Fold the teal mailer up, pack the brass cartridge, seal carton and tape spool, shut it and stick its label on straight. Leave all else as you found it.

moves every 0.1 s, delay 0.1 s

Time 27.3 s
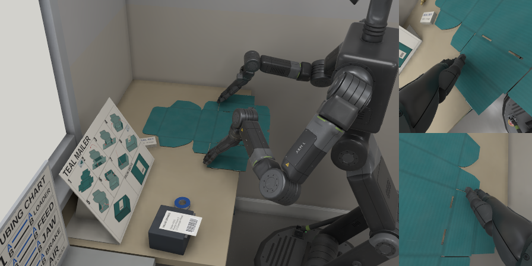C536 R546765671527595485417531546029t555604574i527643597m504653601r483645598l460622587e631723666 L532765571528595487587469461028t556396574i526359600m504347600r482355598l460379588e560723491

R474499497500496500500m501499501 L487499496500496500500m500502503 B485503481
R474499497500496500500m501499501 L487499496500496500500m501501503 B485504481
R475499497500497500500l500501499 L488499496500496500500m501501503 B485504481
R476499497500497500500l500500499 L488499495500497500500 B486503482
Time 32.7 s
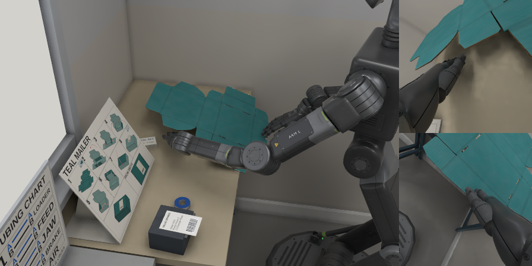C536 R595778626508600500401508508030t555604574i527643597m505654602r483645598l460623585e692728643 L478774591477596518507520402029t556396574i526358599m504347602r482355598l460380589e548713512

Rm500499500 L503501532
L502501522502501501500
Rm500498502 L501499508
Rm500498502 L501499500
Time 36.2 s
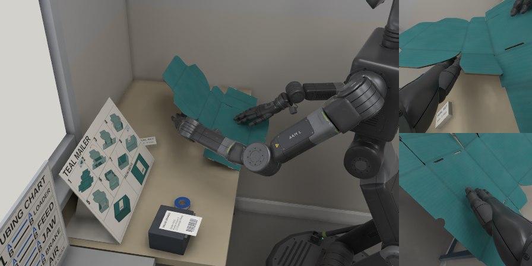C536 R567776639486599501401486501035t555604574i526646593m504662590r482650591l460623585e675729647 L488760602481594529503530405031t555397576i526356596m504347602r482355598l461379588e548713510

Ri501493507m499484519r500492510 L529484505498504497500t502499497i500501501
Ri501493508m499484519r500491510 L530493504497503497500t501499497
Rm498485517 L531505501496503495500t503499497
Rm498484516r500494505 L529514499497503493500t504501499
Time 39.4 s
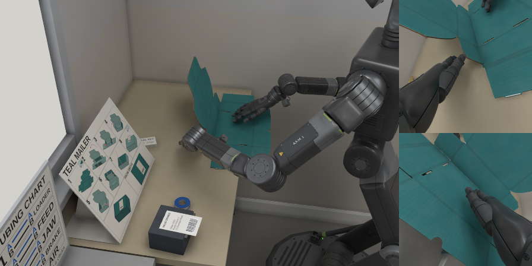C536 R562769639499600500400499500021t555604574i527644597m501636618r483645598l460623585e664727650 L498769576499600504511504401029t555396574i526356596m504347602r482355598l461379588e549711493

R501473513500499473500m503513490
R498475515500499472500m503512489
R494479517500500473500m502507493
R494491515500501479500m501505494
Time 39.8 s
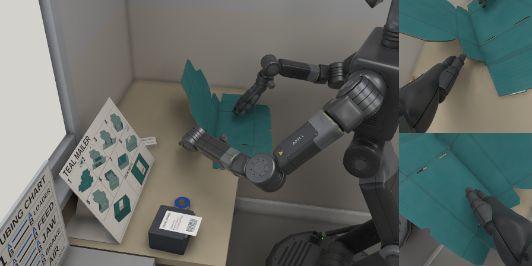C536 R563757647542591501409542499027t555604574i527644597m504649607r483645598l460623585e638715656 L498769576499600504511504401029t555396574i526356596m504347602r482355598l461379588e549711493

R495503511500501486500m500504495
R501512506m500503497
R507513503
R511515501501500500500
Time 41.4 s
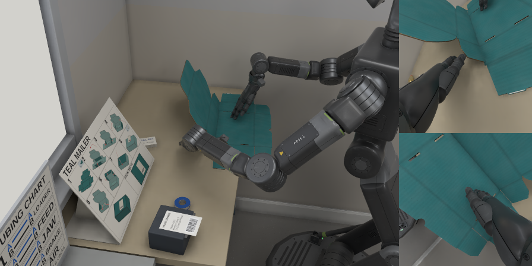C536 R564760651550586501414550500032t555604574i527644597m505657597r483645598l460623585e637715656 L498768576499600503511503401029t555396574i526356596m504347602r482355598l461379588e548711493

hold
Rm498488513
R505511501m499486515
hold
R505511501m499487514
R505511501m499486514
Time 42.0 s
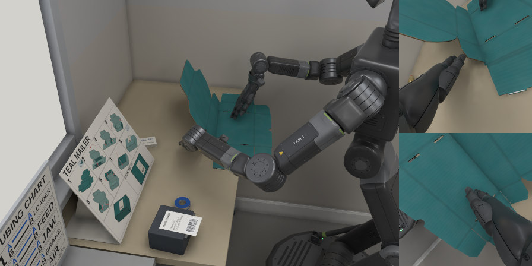C536 R563760650550587501413550499031t555604574i527644597m504656598r483645598l460623585e636715656 L498768576499600503511503401029t555396574i526356596m504347602r482355598l461379588e548711493

Rm499486515
R506510501m498485515
Rm498485515
R506510501m498484516
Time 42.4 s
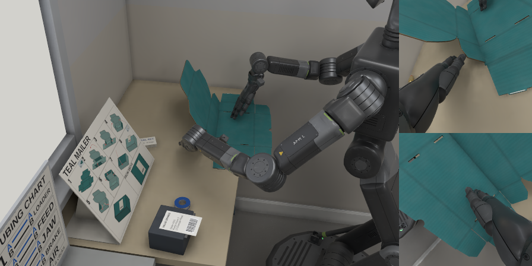C536 R563760651550586501414550499031t555604574i527644597m505655599r483645598l460623585e636715656 L498769576499600503511503401029t555396574i526356596m504347602r482355598l461379588e548711493

Rm498484516
R506510500m498483516
hold
hold
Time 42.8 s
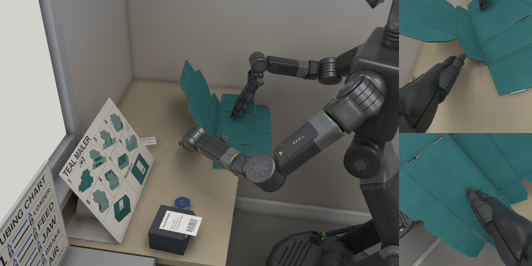C536 R562759650551586501414551499030t555604574i527644597m504654601r483645598l460623585e636715656 L498769576499600503511503401029t555396574i526356596m504347602r482355598l461379588e548711493

hold
Rm499484515
R508511502 L500500503500501500500 B500500501
R510511504500502491500m500483515 L500500506 B499500504
R511511506 L500499509500501500500 B498499507
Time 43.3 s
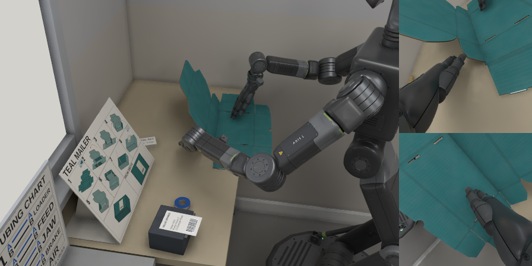C536 R562759650551586501414551499030t555604574i527644597m504654602r483645598l460623585e635715656 L497769576499600503511503401029t555396574i526356596m504347602r482355598l461379588e548711494

R513511507499503491500 L500499511500502500500 B498499510
R514511509499504491500 L500499515500503500500 B497499513
R515510511499504490500 L500499518500503500500 B497499515
R516510511499504490500 L499499519500504500500 B496498517
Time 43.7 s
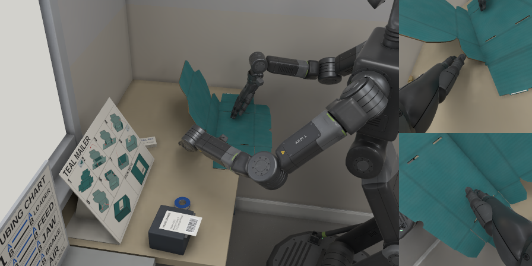C536 R562759651550587501413550500030t555604574i527644597m505653602r483645598l460623585e636715657 L497769576500600503511503401029t555396574i526356596m504347602r482355598l461379588e550711495

R517511512499504491500m498484515 L499500521500504501500 B496498519
R519511514500505491500 L499499523500504501500 B495498521
R519511515500505491500 L500499524500504500500 B495498522
R518510514499506491500 L499498525500505500500 B495498523
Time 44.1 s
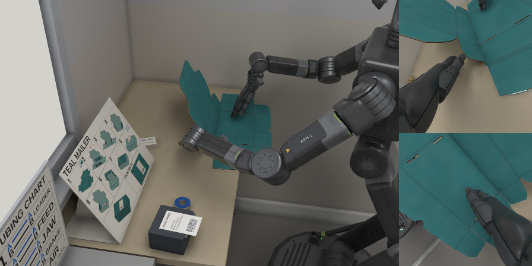C536 R562759651550586501414550499030t555604574i527644597m505654601r483645598l460623585e635715659 L497769576499600503511503401029t555396574i526356596m504347602r482355598l461379588e553710499

R518510514499506491500m498483516 L499499525500505500500 B495498522
R518510514499505491500 L499499524500504500500 B495498522
R518511514500505491500m498483516 L500499523500504501500 B496498521
R517510513500505491500m498482516 L499499522500504501500 B496499520
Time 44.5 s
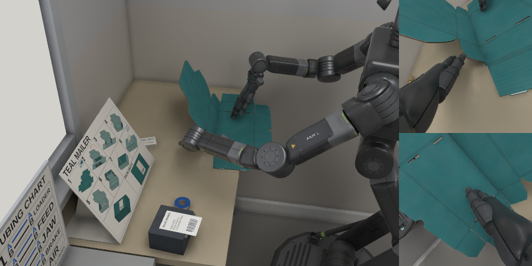C536 R562759651550586501414550499030t555604574i527644597m504654601r483645598l460623585e635715660 L498769576500600503511503401029t555396574i526356596m504347602r482355598l461379588e557708504

R516510513500505491500 L499499520500504500500 B496499518
R515510511499504490500 L499499517500503500500 B496498517
R515511509499504490500 L500499515500503500500 B497498514
R514511508 L500499513 B497499511
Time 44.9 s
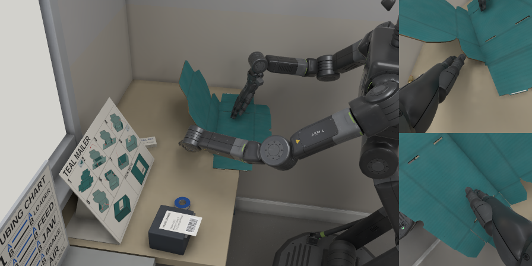C536 R562759650551586501414551499030t555604574i527644597m504653602r483645598l460623585e635714662 L498769576500600504511504401029t555396574i526356596m504347602r482355598l461379588e560705510

R512511507500502491500 L500499510499502501500 B498500508
R510511504500502491500 L499499505 B499500506
hold
R508510501 L500500501
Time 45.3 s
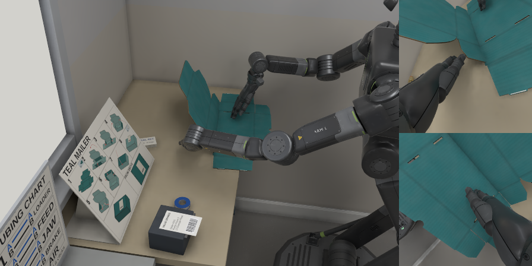C536 R562759650550587501413550499030t555604574i527644597m504653602r483645598l460623585e635714663 L497769576499600503511503401029t555396574i526356596m504347602r482355598l461379588e561703512

hold
hold
R508509501
hold
hold
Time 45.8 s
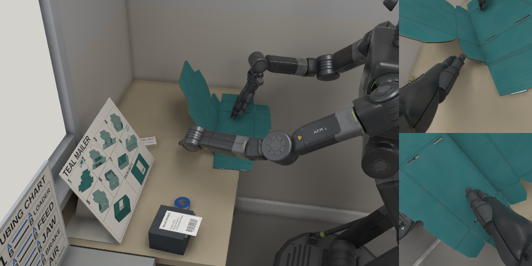C536 R562759651550586501414550499030t555604574i527644597m504653602r483645598l460623585e635714663 L497769576499600503511503401029t555396574i526356596m504347602r482355598l461379588e561703512

hold
Rm498484515 L512499495499498500500
R507509501 L523499490499496500500
L529500487499495499500
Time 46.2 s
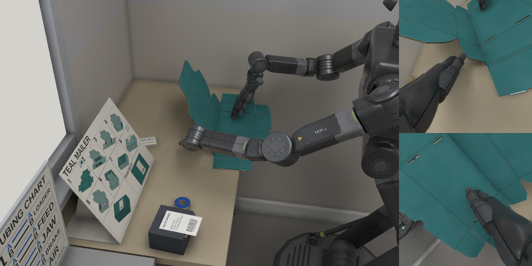C536 R562759651551586501414551499029t555604574i527644597m505653602r483645598l460623585e635714663 L499769576499600502512502401029t555396574i526356596m504347602r482355598l461379588e562705509

Rm498484514 L530499488498494499500
L532495491497492499500t502501500
L534490496495490498500
Rm498485513 L535487502493488497500i501501501
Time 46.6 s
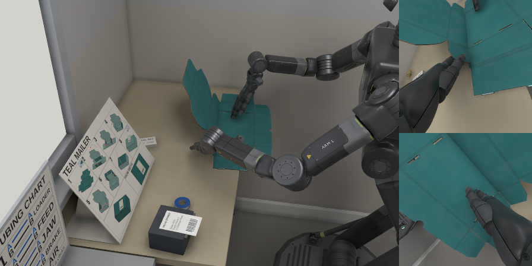C536 R562759651551586501414551499029t555604574i527644597m504653603r483645598l460623585e634714663 L512768570499600499522499402029t555396574i526356596m504347602r482355598l461379588e569712492

L536485507493486497500
L536485513493485497500t499500500i501501501
L534487518493484497500i501500500
Rm498485513 L531489524494484496500
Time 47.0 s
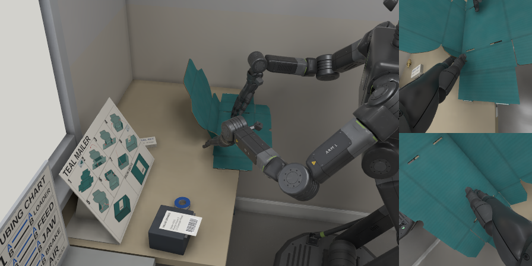C536 R562759651551586501414551499029t555604574i527644597m504653602r483645598l460623585e634714663 L527762572504599489541489409029t556396574i526357597m504347602r482355598l461379588e572715488

R507509501 L529492528495484496500
L524494530496484497500i502499500
Rm498485514 L522495532496485497500
L519496532496487497500
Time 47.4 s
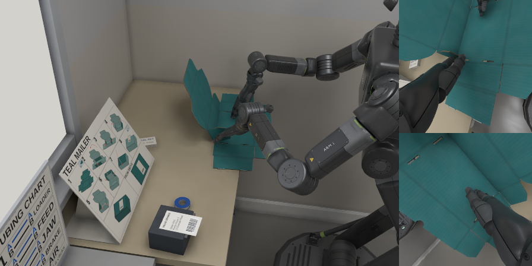C536 R562759651551586501414551499029t555604574i527644597m504653602r483645598l460623585e634714663 L539759582513598484561480423029t555396574i526357597m504347602r482355598l461379588e574718498

L516497531496487497500i502499499
Rm498485514 L512498531497487497500
R507509500 L509499531497487496500i501499499
L505499530498487496500l500501500
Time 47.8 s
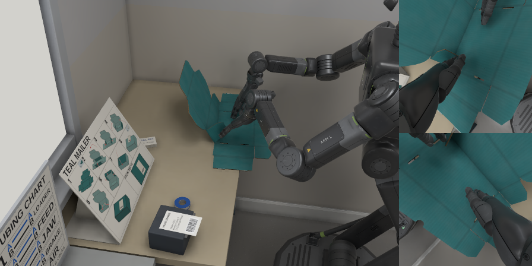C536 R562759651551586501414551499030t555604574i527644597m505653602r483645598l460623585e634714663 L547758596521596483574473438030t555396574i528356597m504347602r482355598l461379588e575719514

Rm498485514 L503498527498489497500i499499498e497487530
L505492517499493498500m501499499l500501500e491485516
L507484506l499496495e492490505
L509480500i500499498
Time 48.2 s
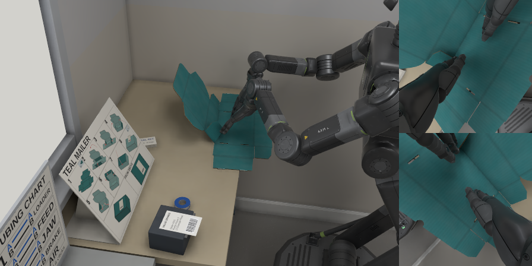C536 R562759651551586501414551499030t555604574i527644597m505653602r483645598l460623585e634714663 L549756607528594483581467452029t555396574i527357598m504347603r482355598l461382591e574715527

L510479498i500499498m501499499
L511478497500501501500
Rm497486514 L513477494501502502500m500501500e492495493
L515476491502503503500e485489487
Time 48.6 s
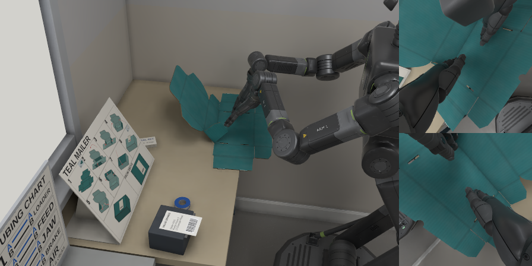C536 R562759651551586501414551499030t555604574i527644597m505653602r483645598l460623585e634714663 L554746606527595484582469451029t555396574i527359600m505346601r482355598l461380589e572713525

Rm497486513 L515477489502503503500e482485485
Rm497484514 L509486492e488489491
hold
Rm498486512
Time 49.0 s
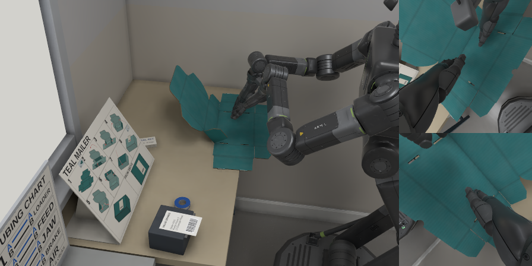C536 R562759651551586501414551499030t555604574i527644597m504653603r483645598l460623585e634714663 L559739603523596486581473448028t555396574i527359600m505347602r482355598l461380588e567709521

Rm498486512
hold
Rm498486513
L501499500
hold
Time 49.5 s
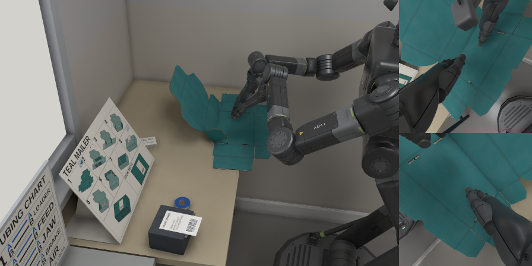C536 R562759651551586501414551499030t555604574i527644597m504653602r483645598l460623585e634714663 L559739603523596485581472448028t555396574i527359600m505347602r482355598l461379588e567709521

L501499499
hold
hold
L500500500
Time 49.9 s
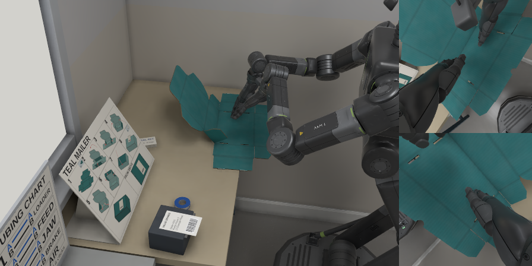C536 R562759651551586501414551499030t555604574i527644597m504653602r483645598l460623585e634714663 L559739603523596485581473448028t555396574i527359600m505347602r482355598l461379588e567709521

L512503498501501502500e498500495
Rm498486514 L534508494503503505500e500504488
L549512490505504507500e507513486
L555514489505504508500e513519489
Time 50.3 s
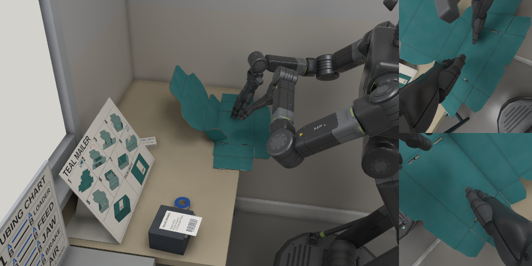C536 R562759651551586501414551499030t555604574i527644597m504653602r483645598l460623585e634714663 L568741601518598488581478445028t555396574i527359600m505347602r482355598l460379588e567709519

L555515489505504508500e516520492
Rm498487512 L553514490506504508500e517518495
Rm498486513 L546519496505504507500
Rm498487512 L535527506504504506500e523519503
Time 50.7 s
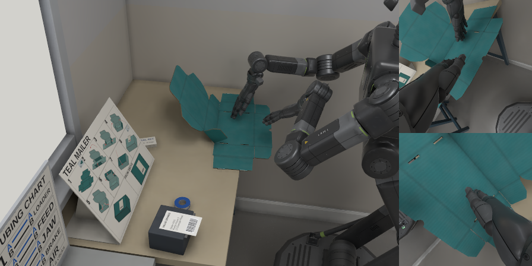C536 R562759651551586501414551499030t555604574i527644597m504654602r483645598l460623585e634714663 L591748597505600496579494440028t555396574i527359600m505347602r482355598l460379588e573717515

Rm498486513 L524533515504503505500
L515535520504502504500
L509535522503502503500
L508535523503501503500
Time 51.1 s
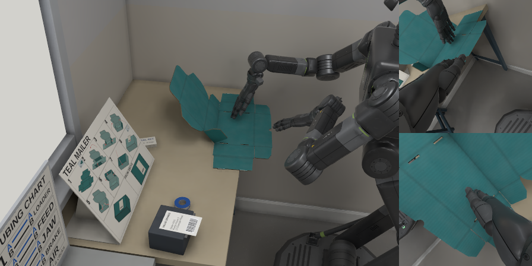C536 R562759651551586501414551499030t555604574i527644597m504654602r483645598l460623585e634714663 L600762604497600501577503436028t555396574i527359600m505347602r482355598l460379588e583724517

L508535523504501503500
L508535523504502504500l500501500
L504533522504502504500e523510510
L498530521503501503500l500501500e527513506
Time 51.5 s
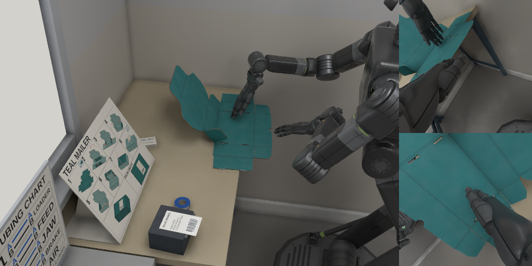C536 R562759651551586501414551499030t555604574i527644597m504654602r483645598l460623585e634714663 L604777614492599506575510434028t555396574i527359600m505347602r482355598l461381590e590728523

Rm498486513 L489521516502500502500l499496495e523511501
L478508509502500501500e508504498
L476492504
Rm498485514 L483480501
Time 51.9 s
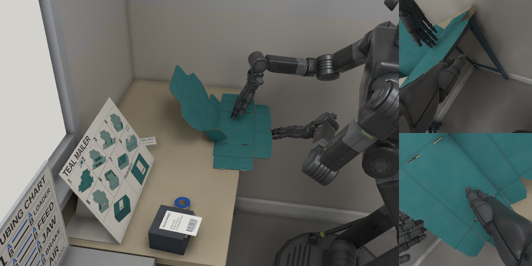C536 R562759651551586501414551499030t555604574i527644597m505654601r483645598l460623585e634714663 L598784620489599509574514434028t555396574i527359600m505347602r483355598l461380589e598732524

L490473501
L490470501r498497497
L487470501499500500500e483490504
Rm498485514 L483470501498500498500m500499500e478487506
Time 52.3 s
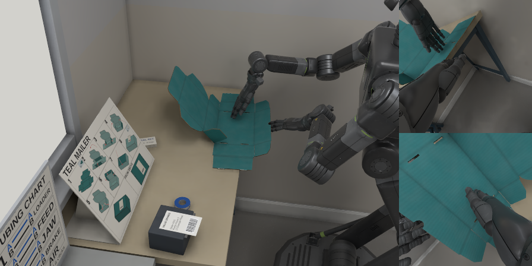C536 R562759651551586501414551499030t555604574i527644597m504654601r483645598l460623585e634714663 L594772621490599508574513434028t555396574i527359600m505347602r484358601l461380589e593729524

L478472502497500496500r497495494e479486507
R506509500 L474474503495499495500r498495493l499496495e474480510
L470478503494499494500m500501501r497494492l499496494e469473512
L468484503493500493500m500500499l499496494e469471511
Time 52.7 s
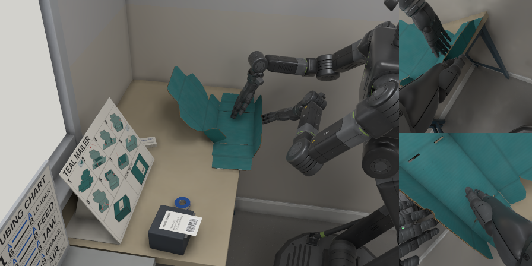C536 R562759651551586501414551499030t555604574i527644597m504654601r483645598l460623585e634714663 L585763621499600501575502434028t555396574i527359600m505347602r484360603l460379588e582721528

L467490503493500493500m499499499r497493492l500497496e473472511
Rm499484514 L469496504493500492500m499500500r497493491l500501500e478474511
L476499503494499494500r497493491e484479509
R506508500 L487499501497499497500l500501500
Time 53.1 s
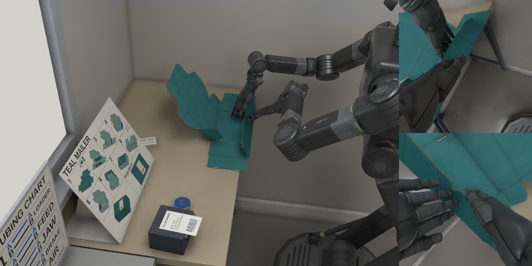C536 R562759651552586501414552499030t555604574i527644597m503654601r483645598l460623585e634714663 L575761622509599492574488434028t555396574i527359600m505347602r483356597l461380589e574712531

Rm500484515 L495500499r497496495l499496495
Rm500484515 Lr500501502
Lm498498498r502503505
L504499498501499501500m498498497r502504505
